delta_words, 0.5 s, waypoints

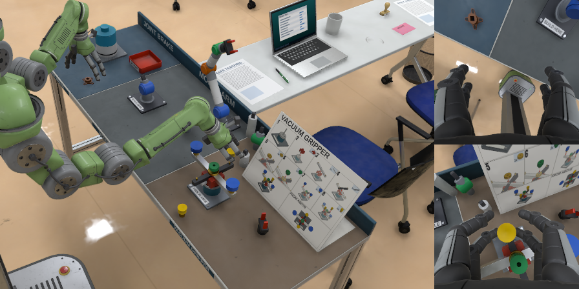R 151 1234 1244, 55 82 15, 28 -1 -96, 41, tips 18 -29 147, 18 28 147, -18 19 146, -18 -20 146. L -427 1214 1636, 2 100 1, 88 -1 -48, 126, tips 18 74 147, 18 -74 147, -18 -74 147, -18 74 147. Base. Camera 1400, 5 70 72, 100 -7 0

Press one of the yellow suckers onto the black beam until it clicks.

R left 1 down 1 tipaway 0 open 1i500500500m500483493r500518493 L right 0 B500500500
